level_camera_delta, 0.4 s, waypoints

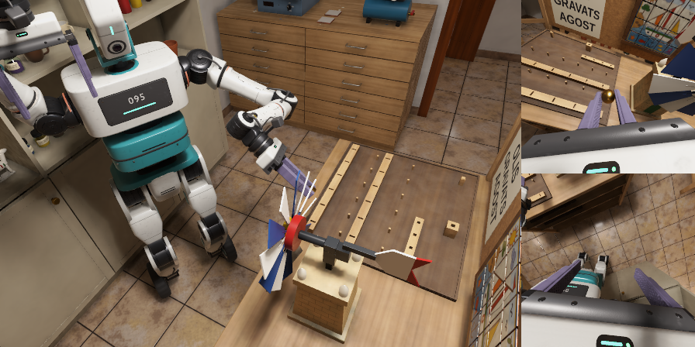R -461 372 647, 0 100 0, -86 0 -51, 128. L 81 709 664, 68 62 -39, -19 -36 -91, 30. Base. Camera 888, -5 69 72, 100 8 0

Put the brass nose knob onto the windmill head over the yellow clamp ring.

R500500500500500500500 L412447403474495459470
